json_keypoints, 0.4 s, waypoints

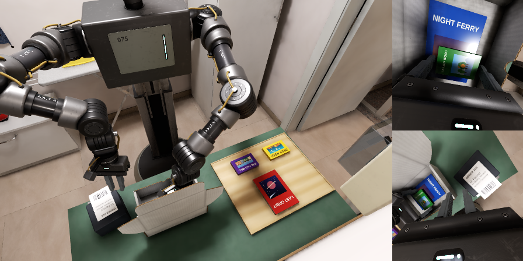R 512 -191 1031, 32 -6 -94, -28 -96 -3, 25. L 553 1 885, 2 -21 -98, -99 -12 1, 101. Base. Camera 896 -3 1755, -59 15 -79, 26 96 -2
{"right": {"points": [473.3, -183.8, 1143.9, 518.5, -169.9, 1031.4, 506.0, -212.7, 1029.9]}, "left": {"points": [550.9, 26.5, 1002.1, 492.9, -6.3, 885.3, 613.5, 8.5, 884.5]}, "base": [0.0, 0.0, 0.000]}

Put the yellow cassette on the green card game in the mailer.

{"right": {"points": [473.3, -184.3, 1143.8, 518.5, -170.3, 1031.3, 506.0, -213.1, 1029.8]}, "left": {"points": [550.6, 27.0, 1064.4, 492.6, -5.8, 947.6, 613.2, 9.0, 946.7]}, "base": [-0.1, 0.0, 0.000]}
